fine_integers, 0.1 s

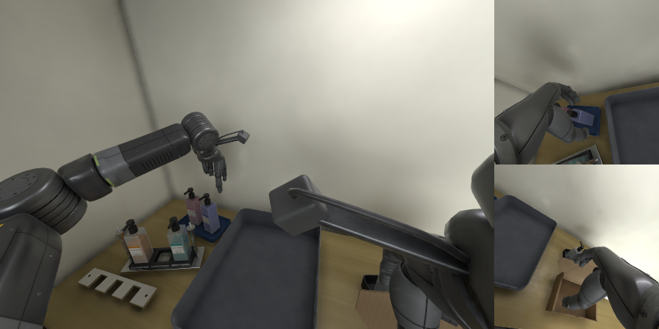R 335 -37 1058, 0 1 -100, 99 -13 0, 75, tips 15 2 125, 24 91 125, 6 91 126, -10 40 66, -21 39 60. L 612 366 1002, 0 -1 -100, -89 -46 0, 57, tips 15 -10 125, 23 -82 126, 6 -83 126, -10 -40 66, -21 -39 60. Base. Head 25 14. Camera 170 42 1293, 82 41 -40, 42 -90 -7
33451,-3699,105812,-23594,-20689,-140,7474,1473,161,12459,2380,9126,12548,646,9144,12554,-975,4026,6567,-2145,3921,5955,61182,36565,100183,26793,-16262,52,5707,1452,-1047,12476,2335,-8235,12553,627,-8272,12591,-965,-4016,6576,-2114,-3878,5982,0,0,0,4428,2506

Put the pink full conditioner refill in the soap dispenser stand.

33468,-3718,105809,-23588,-20680,-157,7499,1481,97,12458,2377,9143,12547,642,9161,12555,-976,4012,6496,-2134,3923,5899,62312,42577,99212,28274,-13569,-8,5740,1463,-1023,12475,2333,-8254,12554,624,-8284,12590,-970,-4007,6568,-2091,-3875,5985,0,0,5,4403,2515
